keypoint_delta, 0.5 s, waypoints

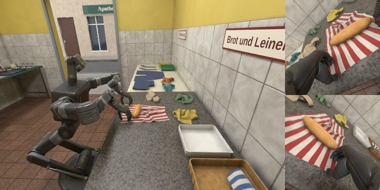R -148 589 892, 0 100 1, 100 0 0, 36, tips 15 21 124, 21 72 125, 4 72 125, -13 73 122, -27 75 109. L -161 589 1121, 0 100 -1, -100 0 1, 36, tips 15 -22 124, 21 -72 125, 4 -72 125, -13 -73 122, -27 -75 109. Base. Camera 604, -1 41 91, 100 3 0

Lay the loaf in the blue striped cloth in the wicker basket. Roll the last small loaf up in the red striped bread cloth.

R500503500509500500490500500t500504500i500494500m500495500r500492500l500495500 L500503500535500500464500500t503466488i499518496m500509497r500507500l500506500 B500500500
